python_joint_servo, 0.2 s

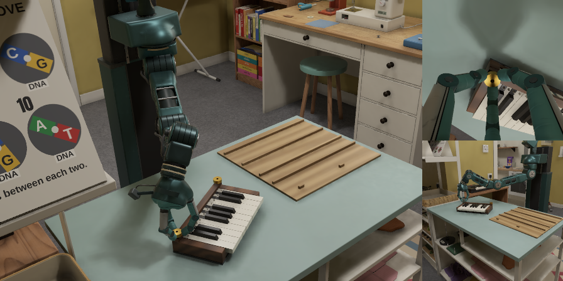R joints 25 71 49 -24 -87 -147, 636 -309 65, 0 0 -100, -44 90 0, 19, tips 0 -18 152, 15 9 152, -16 9 151. Torso joints 418. Base. Camera 1498 -778 836, -73 50 -47, 59 80 -6
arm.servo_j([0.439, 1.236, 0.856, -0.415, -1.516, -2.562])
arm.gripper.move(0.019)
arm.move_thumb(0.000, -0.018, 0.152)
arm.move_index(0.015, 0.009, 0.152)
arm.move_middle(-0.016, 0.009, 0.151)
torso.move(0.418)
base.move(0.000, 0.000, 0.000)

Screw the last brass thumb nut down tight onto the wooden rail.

arm.servo_j([0.435, 1.241, 0.848, -0.426, -1.518, -2.545])
arm.gripper.move(0.004)
arm.move_thumb(0.000, 0.004, 0.139)
arm.move_index(-0.012, -0.007, 0.133)
arm.move_middle(0.011, -0.006, 0.133)
